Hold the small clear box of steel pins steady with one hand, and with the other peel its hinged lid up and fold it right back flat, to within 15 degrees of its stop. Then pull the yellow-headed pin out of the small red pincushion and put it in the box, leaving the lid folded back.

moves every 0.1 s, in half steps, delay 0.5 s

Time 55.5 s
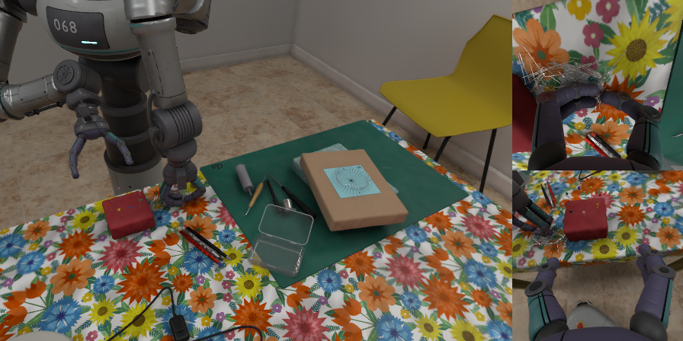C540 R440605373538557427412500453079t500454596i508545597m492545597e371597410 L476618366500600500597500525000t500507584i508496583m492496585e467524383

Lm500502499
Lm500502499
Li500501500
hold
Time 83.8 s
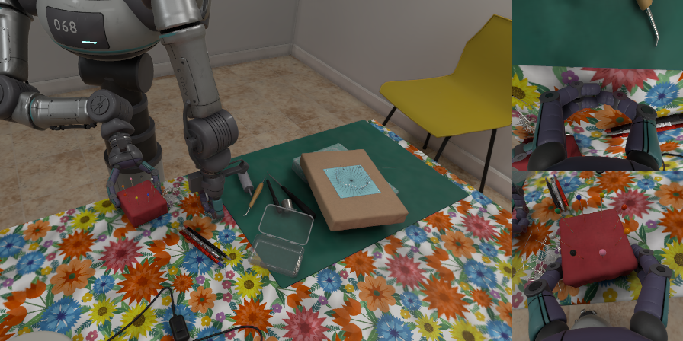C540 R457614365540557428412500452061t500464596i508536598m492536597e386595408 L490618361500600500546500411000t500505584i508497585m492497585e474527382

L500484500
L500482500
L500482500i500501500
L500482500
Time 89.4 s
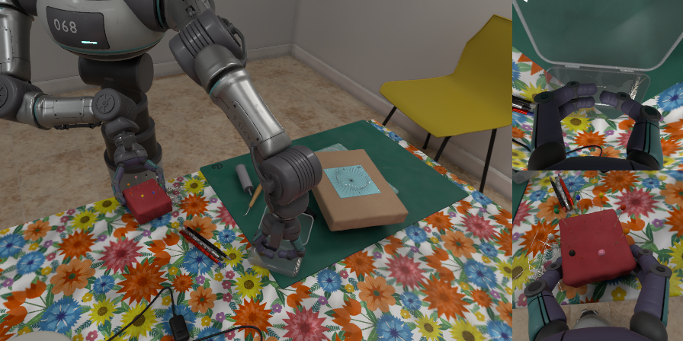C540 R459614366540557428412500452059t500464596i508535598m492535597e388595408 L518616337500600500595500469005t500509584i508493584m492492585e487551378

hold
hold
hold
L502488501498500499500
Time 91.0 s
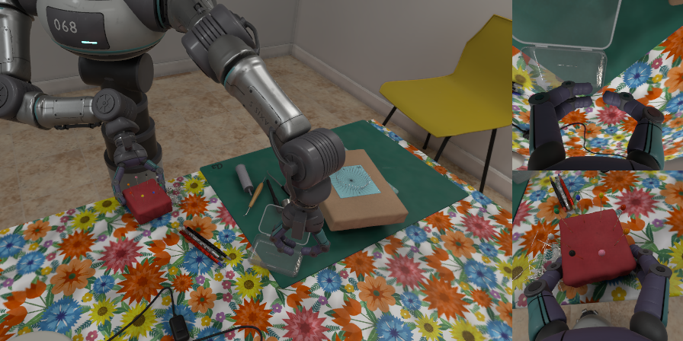C540 R459614366540557428412500452059t500464596i508535598m492535597e388595408 L525608333504600491595494469009t500510584i508490585m492491585e491549379

Lt500505505i500496505m500495504
Lt500516512i500484512m500484511
Lt500529513i500470513m500469513
Lt500533508i500466508m500466508
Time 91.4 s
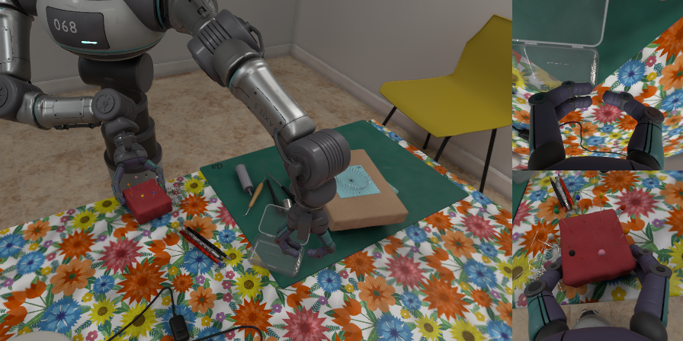C540 R459614366540557428412500452059t500464596i508535598m492535597e388595408 L527608332504599490595493469009t500510584i508490585m492491585e493551380

Li500476502m500476502
Lt500515498i500486498m500486498
hold
Lt500503499
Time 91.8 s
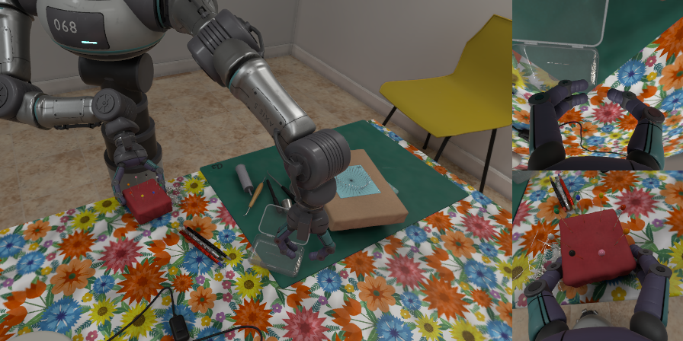C540 R459614366540557428412500452059t500464596i508535598m492535597e388595408 L527608332504599490595493469025t500519592i508482593m492482592e493551380

Lt500499500i500501500m500501500
Lt500494500i500505500m500505500
Lt500491500i500508500m500509500
Lt500489500i500510500m500511500
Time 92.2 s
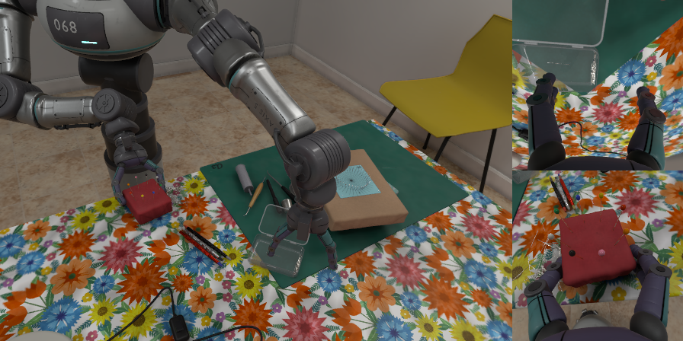C540 R459614366540557428412500452059t500464596i508535598m492535597e388595408 L527608332504599490595493469083t500548597i508453598m492453597e493551380

Lt500490500i500510500m500511500
Lt500492500i500510500m500511500
Lt500494500i500510500m500511500
Lt500495500i500510500m500511500
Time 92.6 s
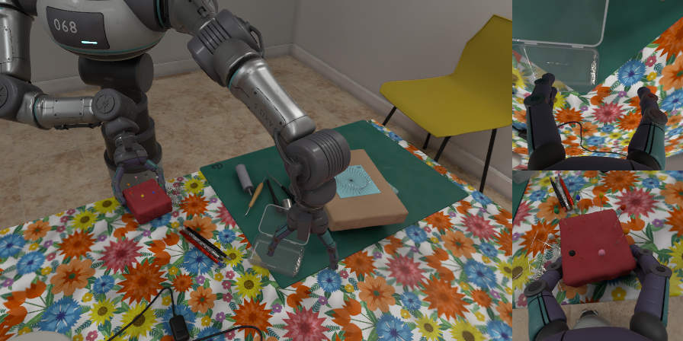C540 R459614366540557428412500452059t500464596i508535598m492535597e388595408 L527608332504599490595493469080t500546596i508454597m492454597e493551380

Lt500495500i500510500m500511500
Lt500494500i500511500m500511500
Lt500493500i500511500m500512500
Lt500492499i500512499m500506499
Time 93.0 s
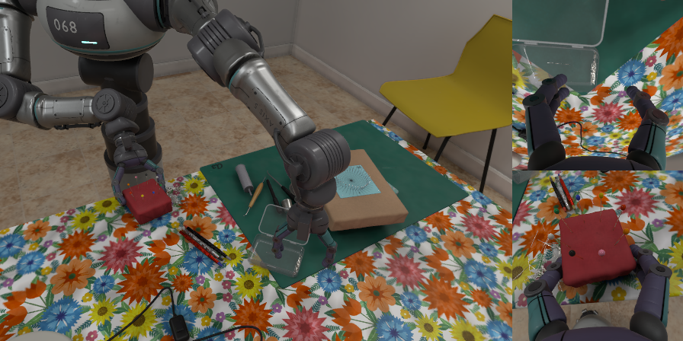C540 R459614366540557428412500452059t500464596i508535598m492535597e388595408 L527608332504599490595493469056t500535596i508466597m492467597e493551380

Lt500492499i500506499m500506499
Lt500490500i500505500
Lt500492500i500501500m500501500
Lt500491498i500509498m500508498
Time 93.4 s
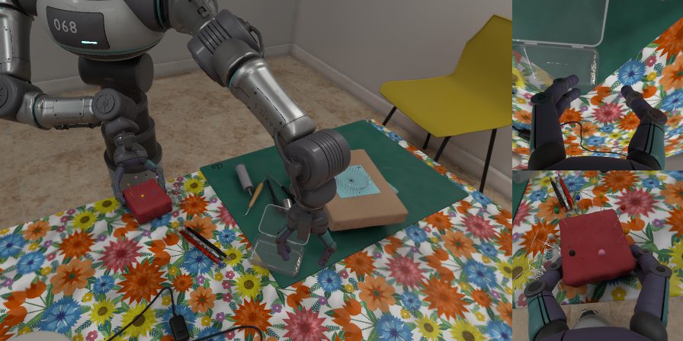C540 R459614366540557428412500452059t500464596i508535598m492535597e388595408 L527608332504599490595493469039t500529596i508478597m492480597e493551380

Lt500499500i500501500m500501500
Lt500498500
Lt500491497i500506498m500506498
Lt500479489i500516492m500515493
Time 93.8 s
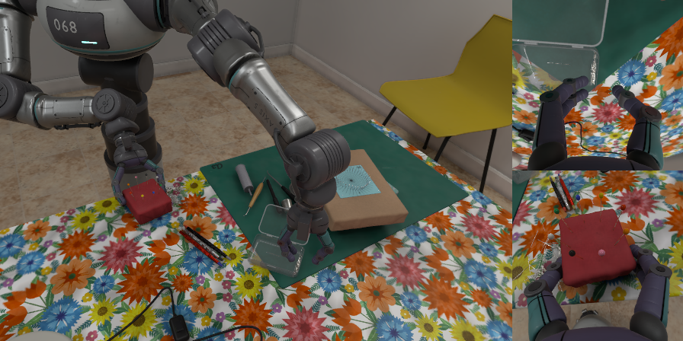C540 R459614366540557428412500452059t500464596i508535598m492535597e388595408 L527608332504599490595493469021t500519596i508486597m492486596e493551380

Lt500500501i500499500m500499501
hold
hold
hold
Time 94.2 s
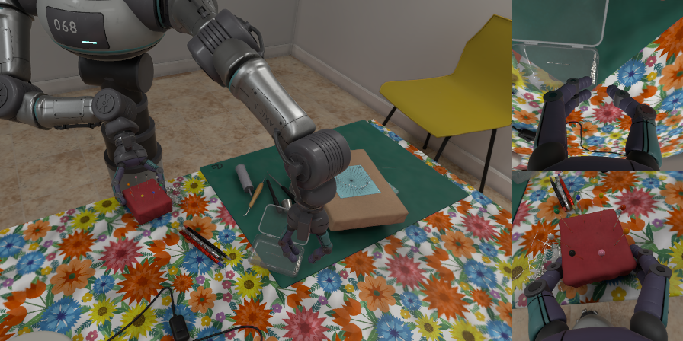C540 R459614366540557428412500452059t500464596i508535598m492535597e388595408 L527608332504599490595493469012t500513595i508489597m492489596e493551380

hold
Lm500499500
hold
L502506501
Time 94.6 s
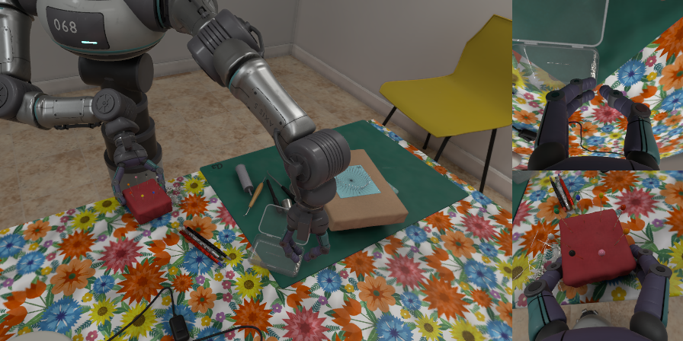C540 R459614366540557428412500452059t500464596i508535598m492535597e388595408 L527608332504599490595493469007t500510595i508491596m492491596e493551380

L501516503
L501522503
L500520500
L500516500
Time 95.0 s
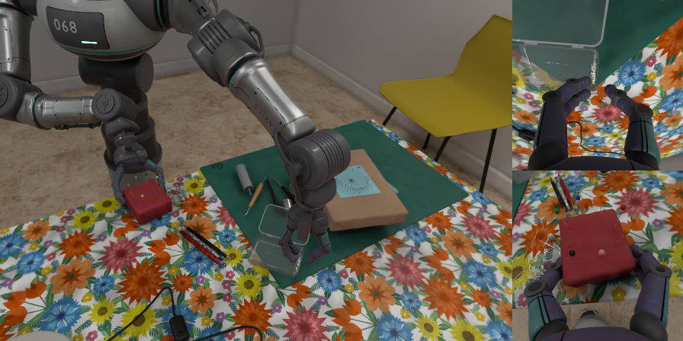C540 R459614366540557428412500452059t500464596i508535598m492535597e388595408 L527608332504599490595493469013t500513596i508488596m492488597e493551380

L500512500
hold
hold
hold
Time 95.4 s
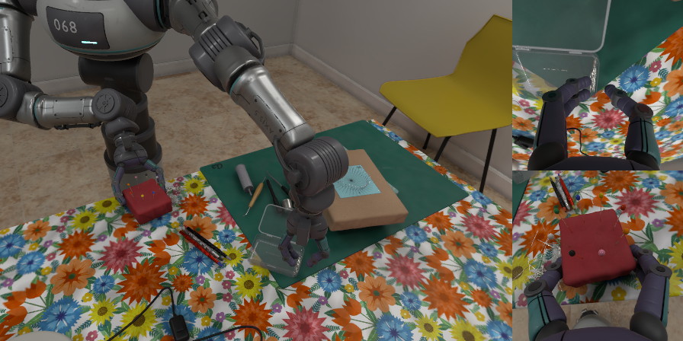C540 R459614366540557428412500452059t500464596i508535598m492535597e388595408 L527612332504599490595493469013t500513596i508488596m492488597e494553380

hold
hold
L500496500t500498500i500501500m500502500
Lt500495500i500504500m500505500
